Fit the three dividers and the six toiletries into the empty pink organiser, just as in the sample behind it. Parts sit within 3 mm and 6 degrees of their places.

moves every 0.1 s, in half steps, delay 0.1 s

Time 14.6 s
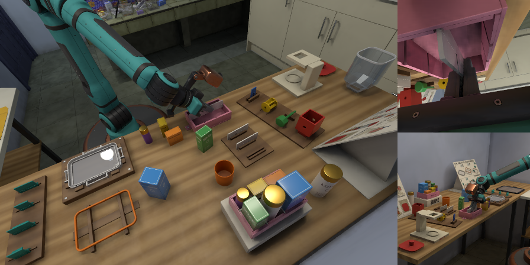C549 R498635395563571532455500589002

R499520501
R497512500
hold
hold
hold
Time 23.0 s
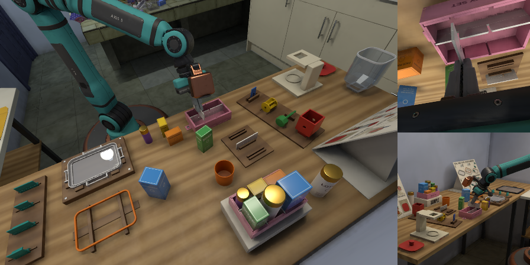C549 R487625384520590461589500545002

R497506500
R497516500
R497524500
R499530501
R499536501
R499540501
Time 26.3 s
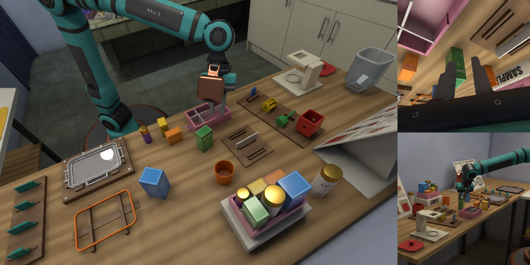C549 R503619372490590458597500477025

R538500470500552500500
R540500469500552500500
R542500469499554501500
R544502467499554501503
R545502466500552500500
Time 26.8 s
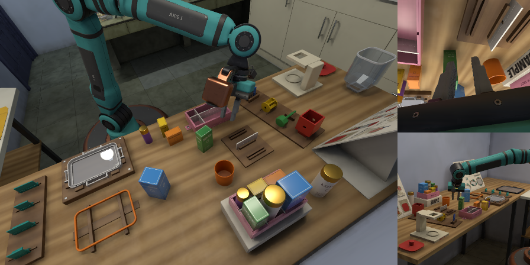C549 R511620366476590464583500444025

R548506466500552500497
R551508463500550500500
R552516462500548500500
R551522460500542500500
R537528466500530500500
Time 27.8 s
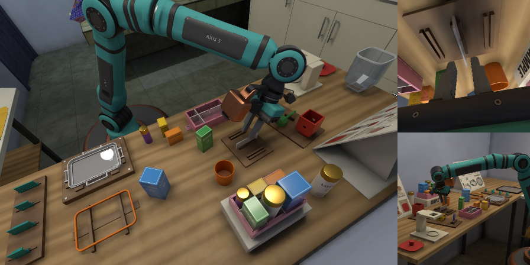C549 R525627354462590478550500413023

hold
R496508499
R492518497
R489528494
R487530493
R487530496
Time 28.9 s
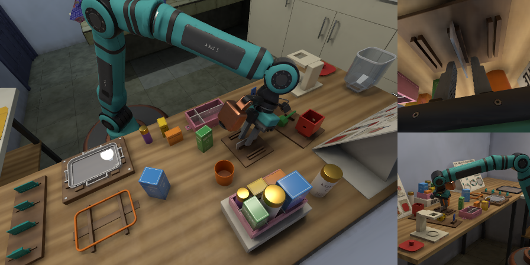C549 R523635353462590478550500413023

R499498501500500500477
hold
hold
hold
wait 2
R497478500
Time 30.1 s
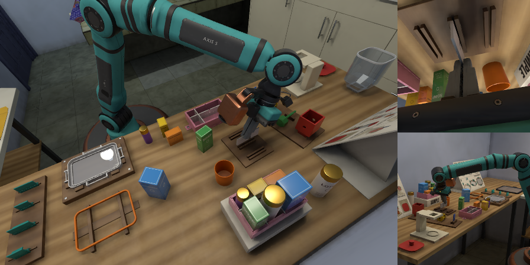C549 R523628353462590478550500413002

hold
hold
hold
R490482507500496500500
R484468516500490500500
R472460531500474500500
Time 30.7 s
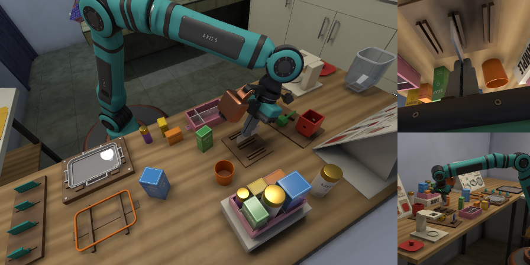C549 R523625353462590478551500414002

R461462545499456499500
R454472555499438499500
R452480560499426499500
R455486560500420500500
R458490557500416500500
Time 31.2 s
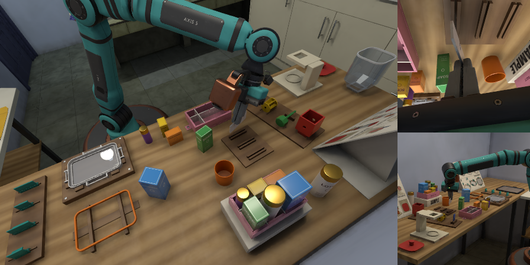C549 R515620362472590466577500436002

R461492557500416500500
R461494554500416500500
R461496557501416499500
R461496560501416499500
R458498562500416497500
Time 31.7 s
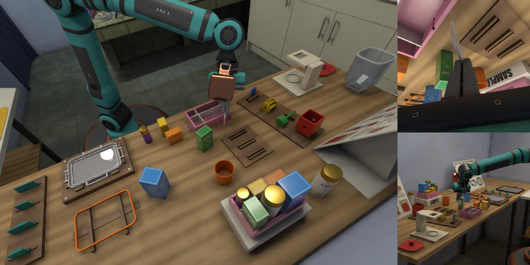C549 R508619373494590456599501488002

R456500567500418497500
R455508568500424497500
R456514564500436500500
R465524550500456500500
R475528534500476500500
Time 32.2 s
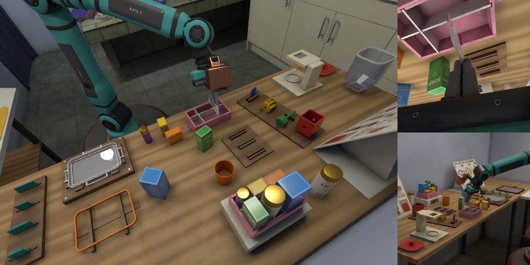C549 R500621386517590459592500538002

R485524518
R492512509501496499500
hold
hold
hold
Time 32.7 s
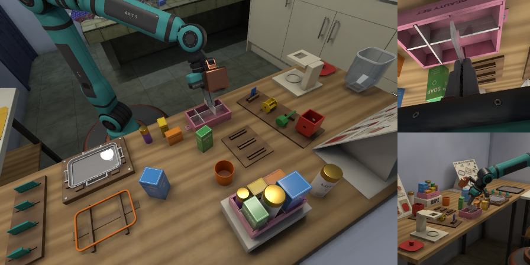C549 R498625389520590461589500545002

R499506501
R499514501
R499520501
R497522500
R497524500
R497530500
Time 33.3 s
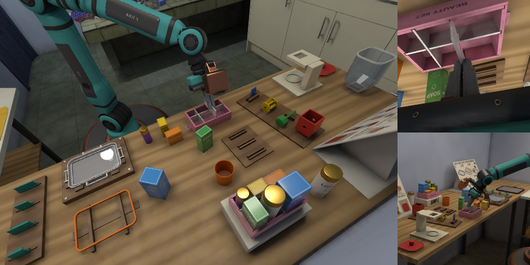C549 R498627389520590461589500545002

R497532500
R499532501
R499528501
R497522500
R497514500
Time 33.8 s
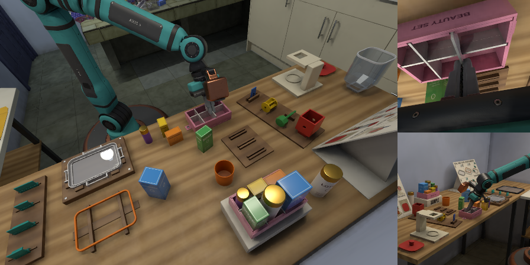C549 R498634389520590461589500545002

hold
hold
hold
R499500501500500500514
R499500501500500500512
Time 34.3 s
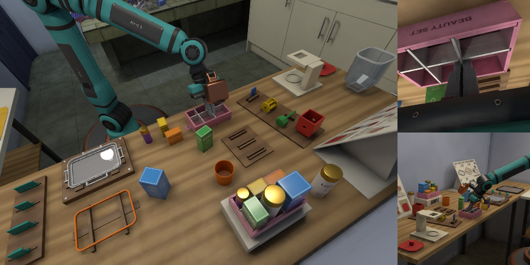C549 R498635389520590461589500545002

hold
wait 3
R497480503
R494458503
R489428503
R482406496499504499504
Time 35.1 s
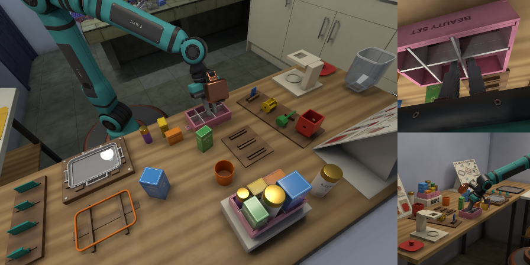C549 R498634389520590461589500545014

R463400472494514497500
R446404444490526496521
R432422421484534496500
R426436410483540494525
R426452407480544494500
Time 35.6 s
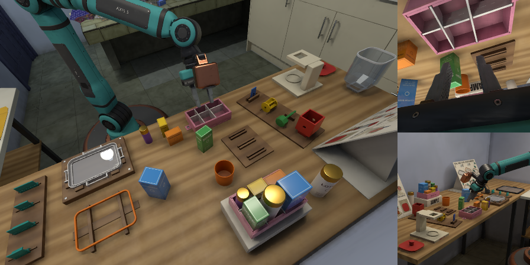C549 R491617382517588456593499536039

R428460408479546496525
R426464410477546497500
R428464411477546500500
R425464408479546501500
R423466407479544501500
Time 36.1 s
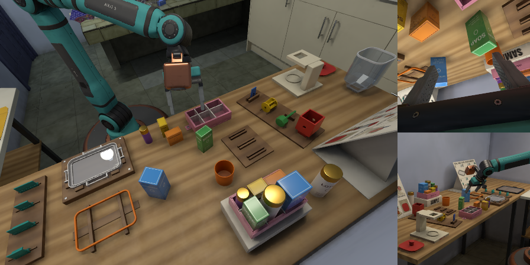C549 R477609365505581441600499507085

R422474400480542503500
R422484397480540503500
R435510404486530503500
R452534418490520501500
R467546439
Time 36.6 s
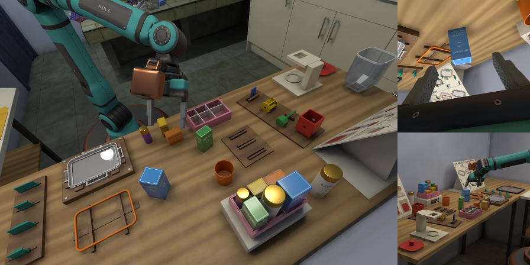C549 R463605345486573433598500480085

R480544458
R489528477
hold
R497504497
hold
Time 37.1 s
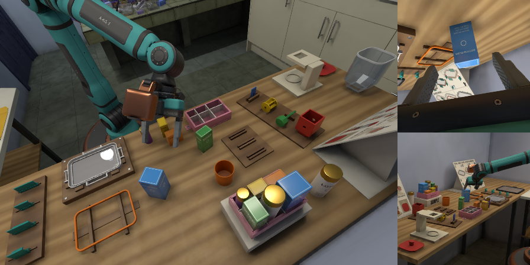C549 R459612337483572432597500475085

hold
hold
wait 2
R496504484
R491514466
R486524443
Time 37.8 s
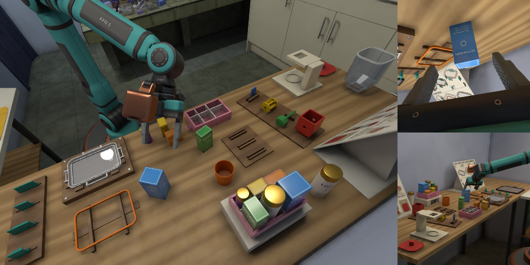C549 R459613336483572432597500476085

R481530428
R479530425
R480528429
R481524439
R486520449
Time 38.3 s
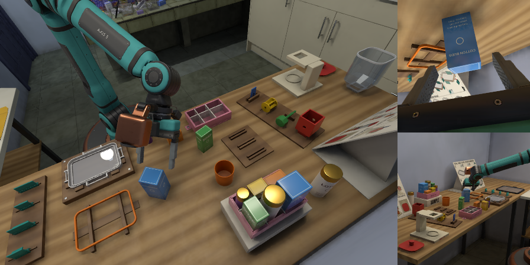C549 R456619322483572433597500475085

R486516458
R489514463
R491510475
hold
hold
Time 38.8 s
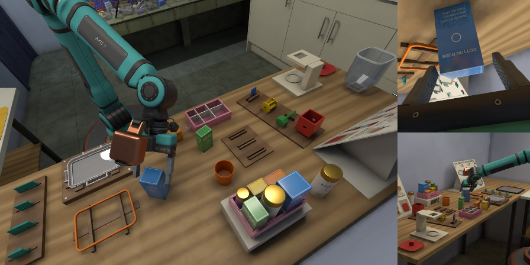C549 R454622315483572432597500475085

hold
R499498501499500501466
hold
hold
hold
hold
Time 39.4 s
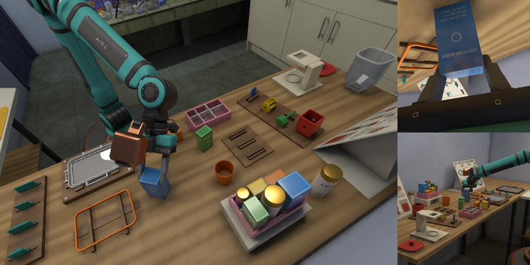C549 R454622314483571432597500476054

hold
R499478501
R499460501
R499446501
R497446503
R499460501
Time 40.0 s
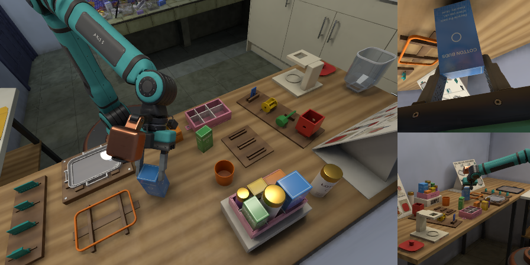C549 R454617314483571432597500476054

hold
hold
hold
hold
R501480507
R506460514
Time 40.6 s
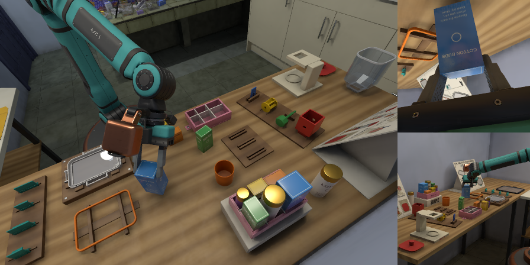C549 R454613314483571432597500476054

R517434528501496499500
R530418544501490499500
R545416568501484499500
R560424587501478499500
R572444603503472500500
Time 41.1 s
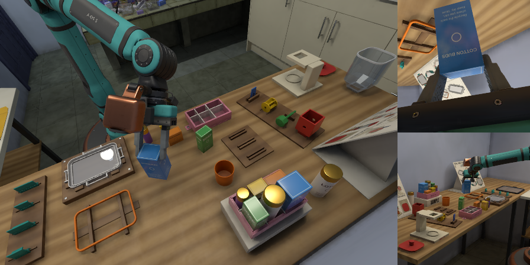C549 R459601322487572432598500481054

R580460613504468499500
R584476617504464499500
R584484620506462500500
R585490621506460500500
R587490623506460500500
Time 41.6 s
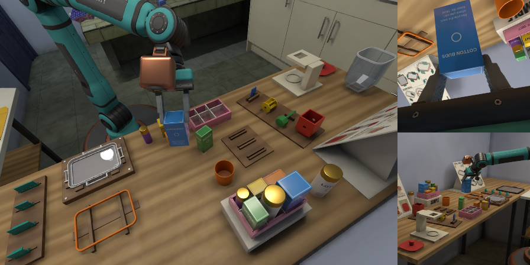C549 R475594343501573432600500503054

R587492623506460500500
R585494624506462500500
R584498623506462500500
R584506623506464500500
R580524619506468500500
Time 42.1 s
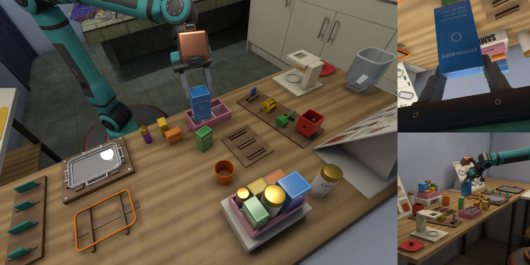C549 R492594367518575437596501528054

R575546611504470499500
R563566593504476499500
R547578572503482500500
R531572548
R518558530
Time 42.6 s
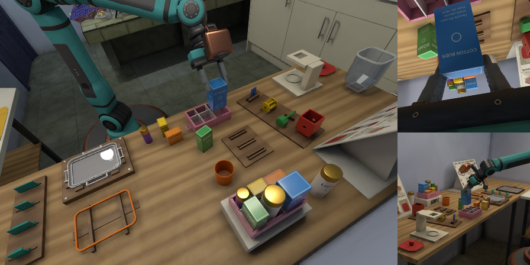C549 R505604386528577442590501544054

R507536516
hold
hold
hold
R499498501
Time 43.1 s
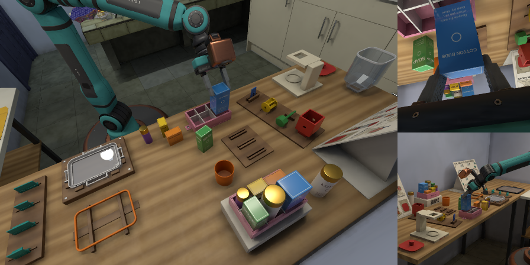C549 R507610388528577443589500545054

hold
R499498501
R499504501
R499510501
R499512501
R497510500
hold
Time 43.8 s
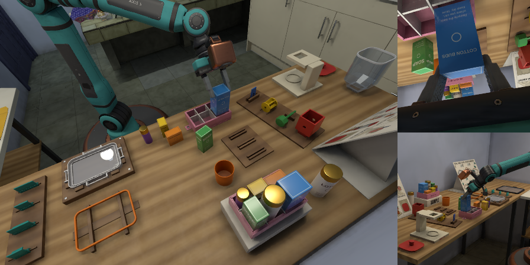C549 R507612388528577443589500545054

R499502499
R500500497
R501500496
R497500500497500497500
R494504506491500494500
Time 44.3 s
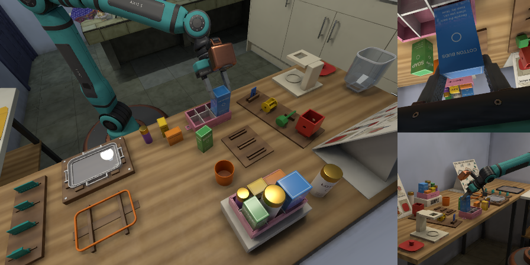C549 R507613388528577443589500545054

R492510511487498493500
R493518513486498492500
R493526510
R496530507494500497500
R496532504
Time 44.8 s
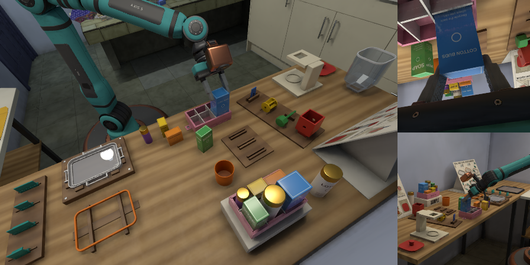C549 R506616389532572438589500545054

R499526501
R497518500
hold
hold
hold
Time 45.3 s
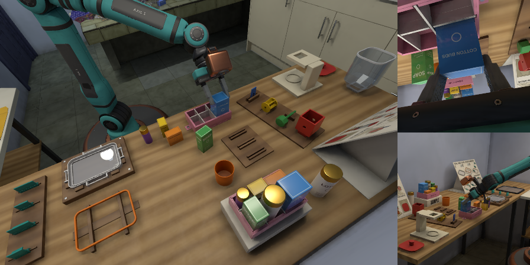C549 R506621390532571437589500545054

R497500500500500500512
hold
R497498500
hold
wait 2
R496480504
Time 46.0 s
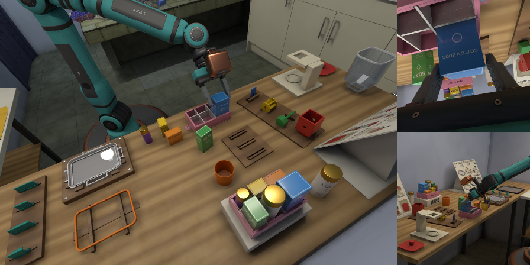C549 R506621389532571437589500545066

R496458507
R492426511
R487406513
R465398504
R439404493500500500506
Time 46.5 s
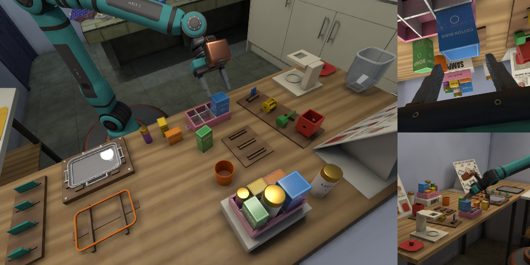C549 R505610391532571437589500545066

R409438475
R391474462503498500510
R381510452
R378528447503496500503
R377538445
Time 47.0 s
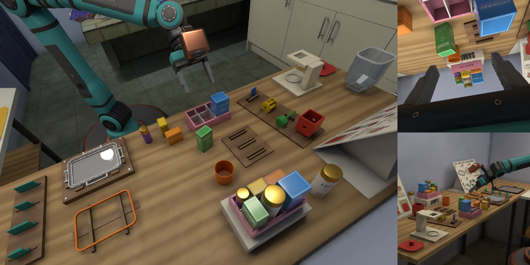C549 R485603384533572439588500547085

R377542445501498501500
R382548445501498501500
R390556447
R416568451
R443574458
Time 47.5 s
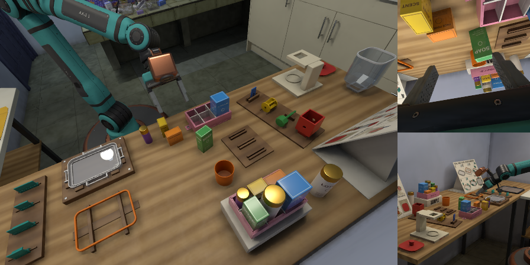C549 R465612374533573440588499548085

R473570470
R489556480
R499534490
hold
hold
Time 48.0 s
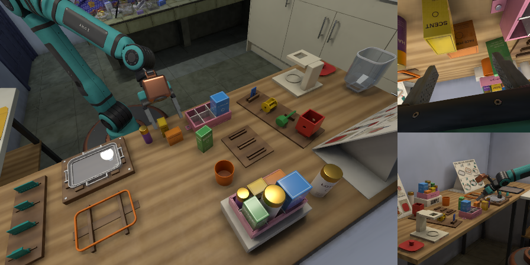C549 R460624369533573440588499548085

hold
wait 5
R504510496
R508522489
R513532482
R513536479
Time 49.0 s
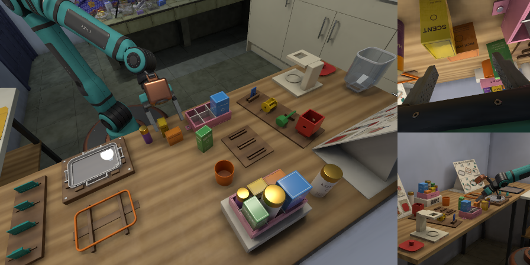C549 R461626368533573440588500548085

R511532480
R508530483
R506520489
hold
hold
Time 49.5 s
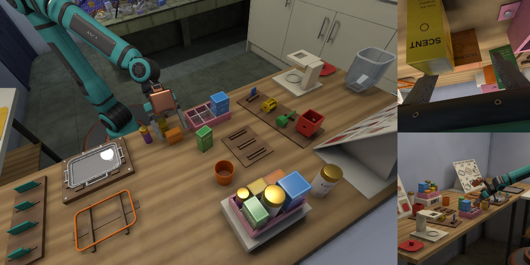C549 R463632364533573440588500548085

hold
hold
R499498501500500500467
hold
hold
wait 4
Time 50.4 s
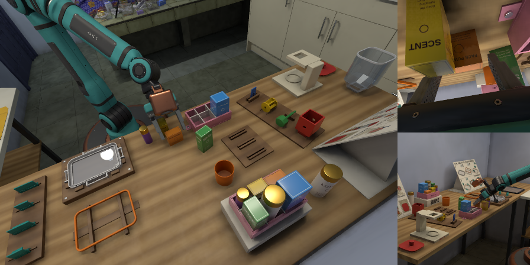C549 R463632364533573440588500548054

hold
hold
R500498500500500500497
hold
hold
R499498501
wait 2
R499478501
R499460501
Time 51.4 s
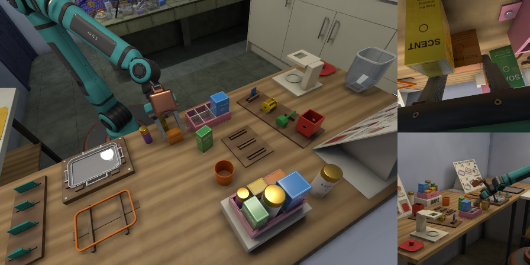C549 R463633364533573440588500548054

R499446501
R499448501
R499460501
hold
hold
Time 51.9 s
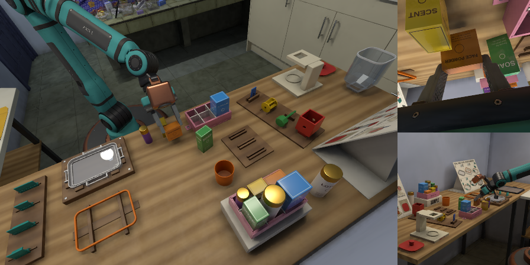C549 R463625364533573440588500548054

hold
hold
R499478501
R500458503
R500424508
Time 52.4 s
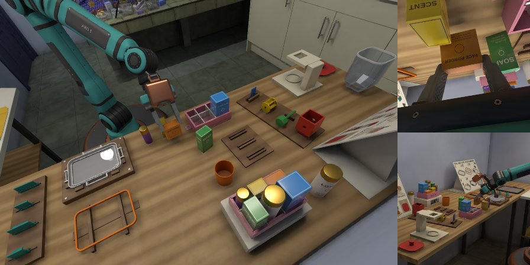C549 R463623364533573440588500548054

R501402518499500499500
R504394544496500499500
R509402571494500497500
R516436600493502496500
R523472619493502496500
